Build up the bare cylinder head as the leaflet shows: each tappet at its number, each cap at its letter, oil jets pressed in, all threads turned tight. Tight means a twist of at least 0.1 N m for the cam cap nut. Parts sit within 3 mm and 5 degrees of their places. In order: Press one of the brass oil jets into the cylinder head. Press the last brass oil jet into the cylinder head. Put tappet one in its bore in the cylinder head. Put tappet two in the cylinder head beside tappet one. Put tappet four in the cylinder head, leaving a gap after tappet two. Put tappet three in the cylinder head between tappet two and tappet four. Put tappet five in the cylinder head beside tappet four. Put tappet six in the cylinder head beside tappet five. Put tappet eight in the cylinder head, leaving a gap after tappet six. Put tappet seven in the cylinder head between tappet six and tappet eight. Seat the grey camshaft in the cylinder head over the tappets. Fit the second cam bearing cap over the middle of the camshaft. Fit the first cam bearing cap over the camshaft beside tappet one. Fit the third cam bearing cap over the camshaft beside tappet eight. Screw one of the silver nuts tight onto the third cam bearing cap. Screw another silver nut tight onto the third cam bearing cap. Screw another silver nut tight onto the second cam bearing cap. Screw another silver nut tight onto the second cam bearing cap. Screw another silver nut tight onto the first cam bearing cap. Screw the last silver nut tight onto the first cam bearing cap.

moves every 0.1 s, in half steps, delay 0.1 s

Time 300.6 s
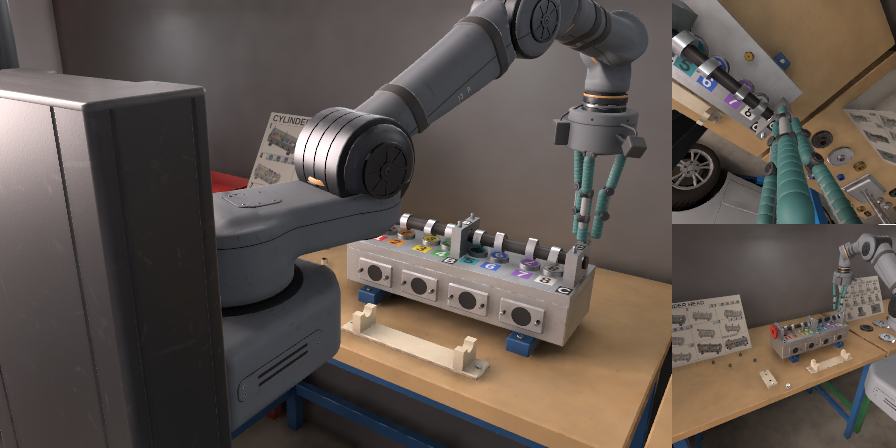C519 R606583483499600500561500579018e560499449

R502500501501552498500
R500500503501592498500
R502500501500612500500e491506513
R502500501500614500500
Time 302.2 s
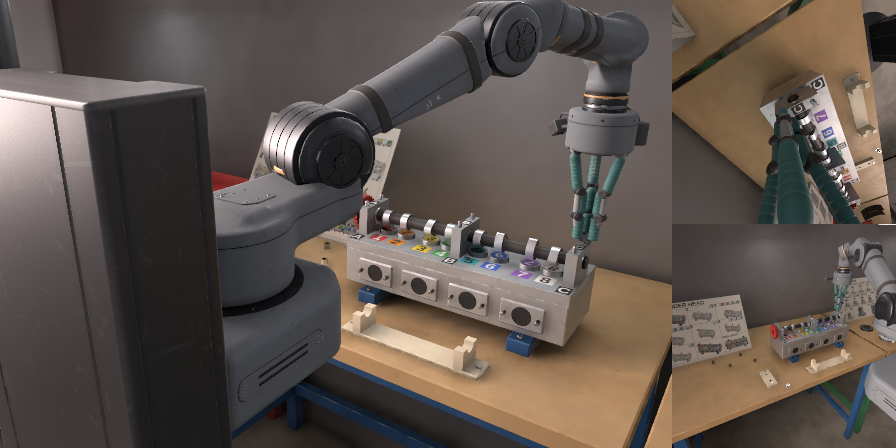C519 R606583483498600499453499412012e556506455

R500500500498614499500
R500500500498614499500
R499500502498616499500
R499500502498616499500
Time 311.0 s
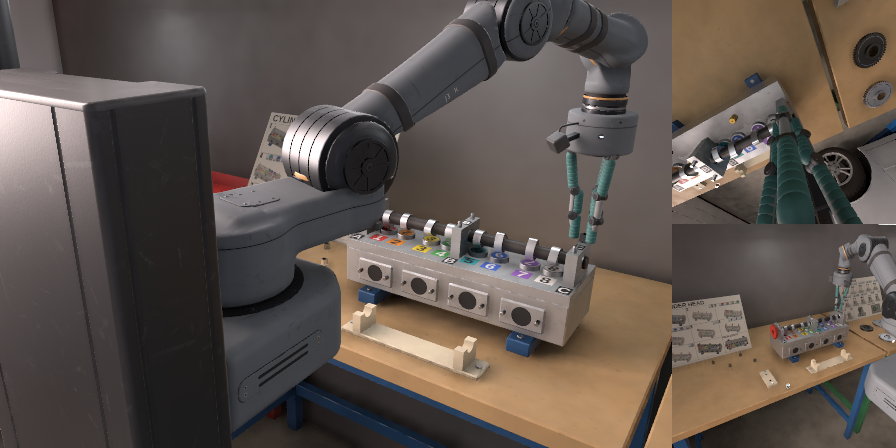C519 R606583483499600500596500474019e558500451

R500500500499384502500
R500500500499384502500
R500500500502394501500
R500500500502434501500
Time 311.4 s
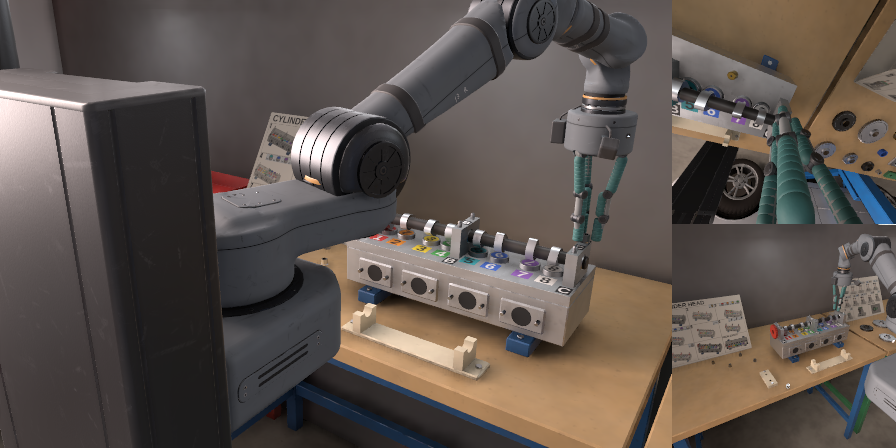C519 R606583483500600499582501557019e559500450

R500500500500476500500
hold
hold
hold
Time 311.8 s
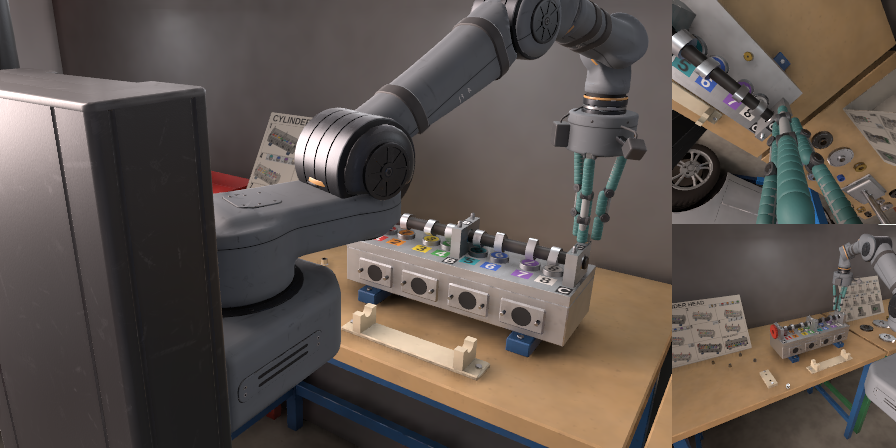C519 R606583483500600500561500579019e560499449

R500500500500502500488
R500500500500512500500
R500500500500552500500
R502500501500592500500
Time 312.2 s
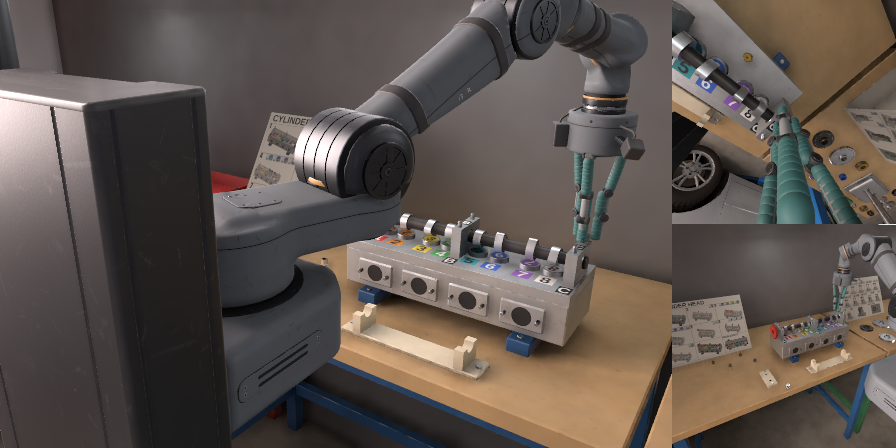C519 R606584483499600500565501576015e560499449

R502498501500612500500
R502498501501616498500e488502514
R502498501500616497500
R500498503500616497500
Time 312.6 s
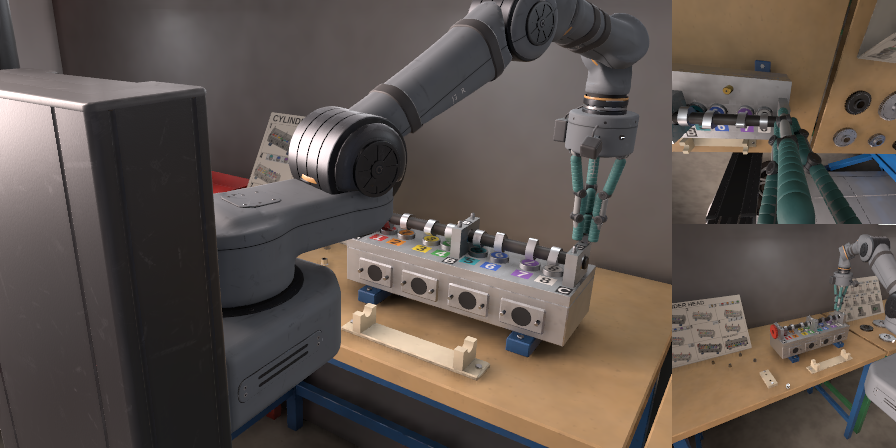C519 R606584483499600500599501511012e559500451

R502498501500614497500
R502498501501614498500
R502498501501616498500
R502498501501616498500
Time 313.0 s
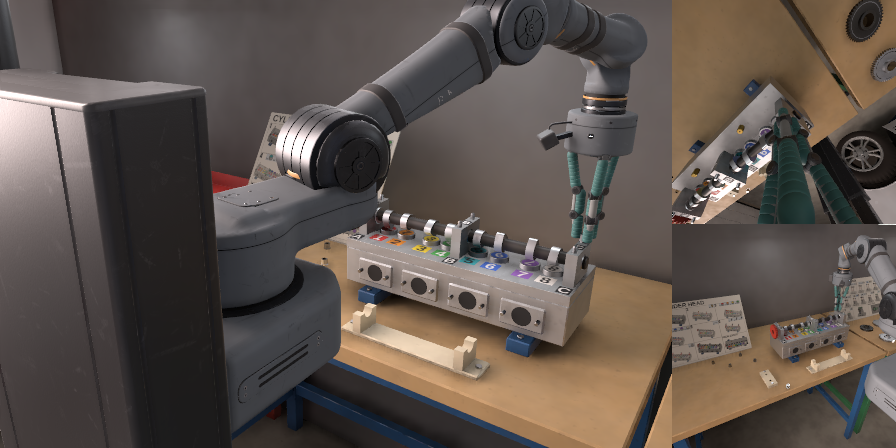C519 R606584483499600499572500431012e557502453

R502498501498614499500
R502498501498614499500
R500498500500616497500
R500498500500616497500
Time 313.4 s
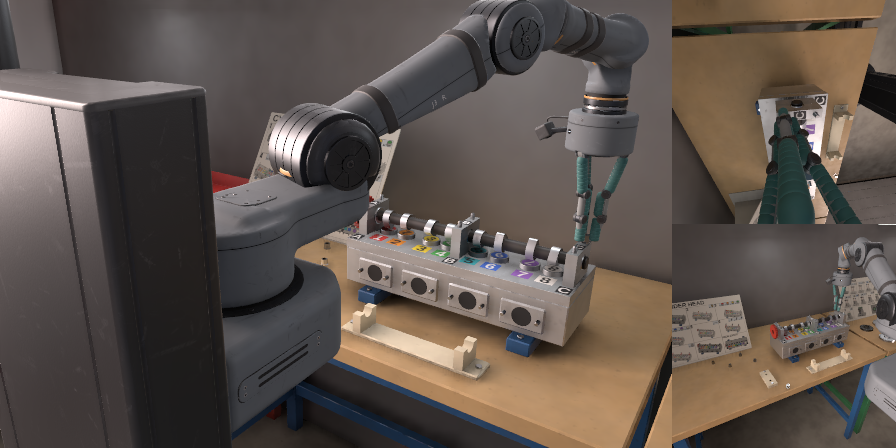C519 R606584483498600499494498400012e557505454

R500500500500614497500
R500500500500616497500
R500500500500616497500e495524509
R500500500500614500500
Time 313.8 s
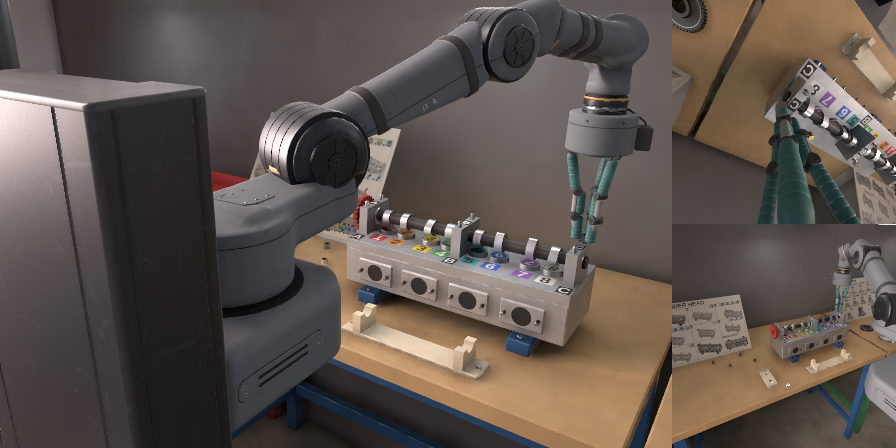C519 R606584483499600499420499440012e556508455

R500500500500614500500
R499500502498616499500
R499500502498616499500
R499500502498614499500
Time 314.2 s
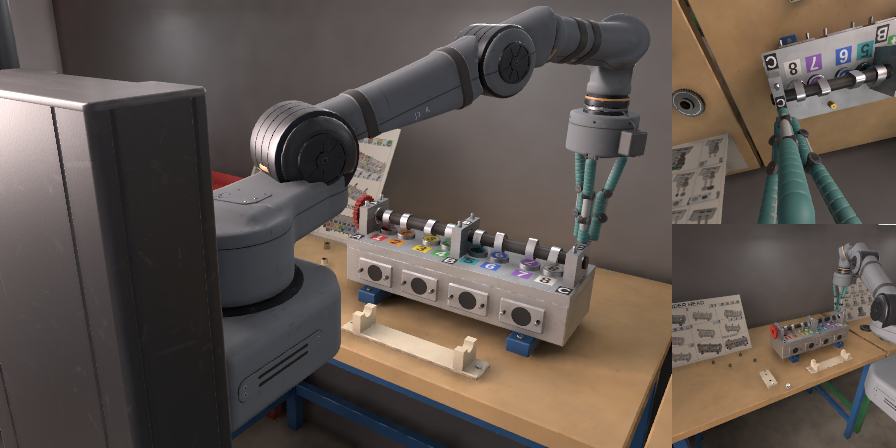C519 R606584483498600500403498522012e555513456

R500500500498614499500
R500500500500608497510
R500500500501570498507
R499500502500520500500
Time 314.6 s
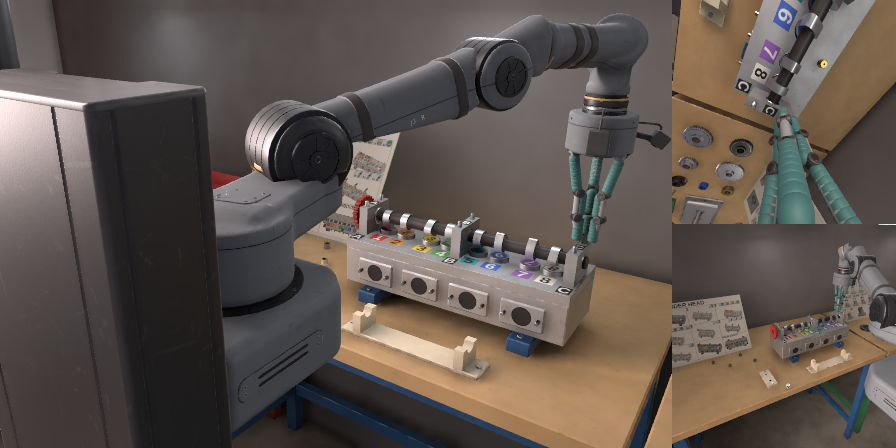C519 R606584483499600500451499587013e555517457

R501500498499458502500e501498498
R501500498499408502500
R500500500500388500500
R499500502502384501500
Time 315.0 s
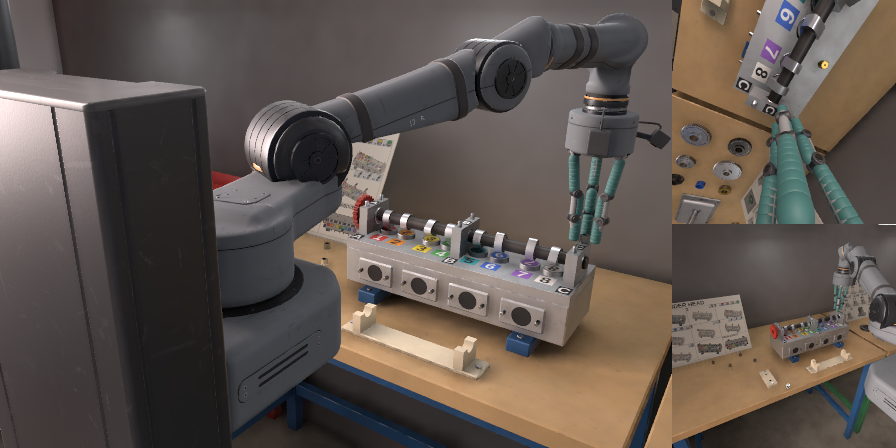C519 R606584483499600500433499574022e555516457

R500500500502384501500
R501500498502384501500
R500500500500386500500
R500498500500384500500
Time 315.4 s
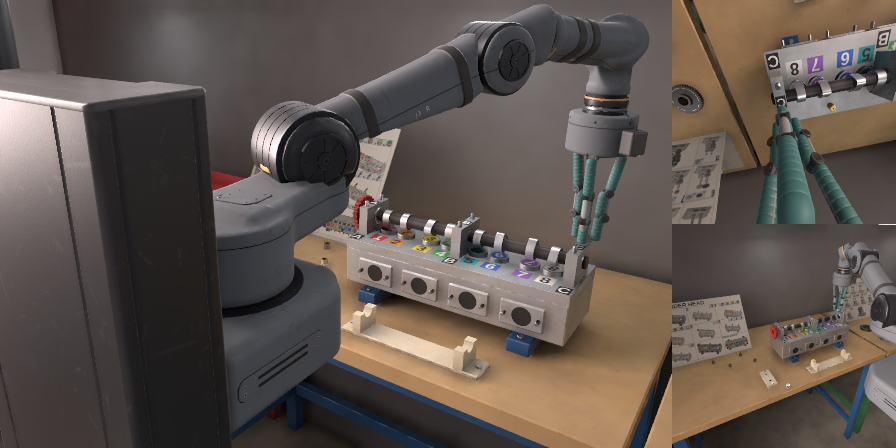C519 R606584483498600500400498496019e555511456

R499498502502384501500e501486496
R501500498502386501500
R500500500500384500500
R502500501500384500500
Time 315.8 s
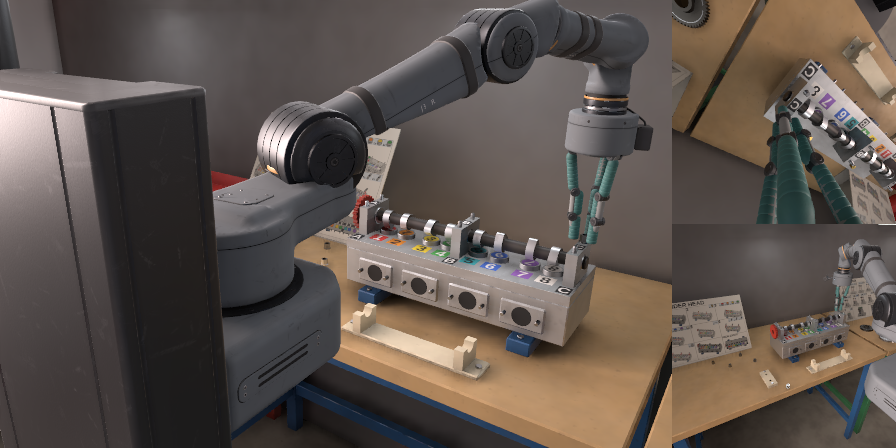C519 R606584483499600500438499421019e556507455

R502500501499384502500
R501500498499384502500
R500500500502384501500
R500498500502384501500
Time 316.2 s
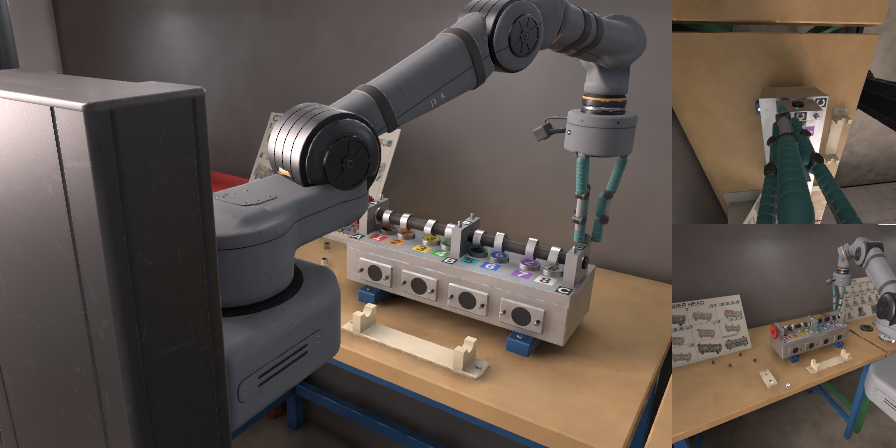C519 R606584483499600499521499402019e556503454

R500500500500384503500
R500500500500384503500
R500502500500384500500
R500500500500384500500
